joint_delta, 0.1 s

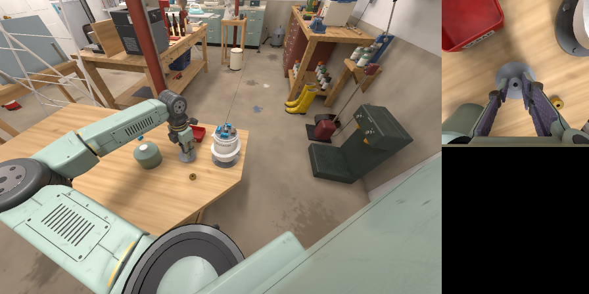R joints -46 97 88 114 82 89 -1, 668 -89 41, 0 -1 -100, -92 -40 0, 26. Torso joints 582. Base. Camera 226 -36 549, 59 -30 -75, -45 -89 0

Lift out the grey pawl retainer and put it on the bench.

R498489518507520485497495 B500500500
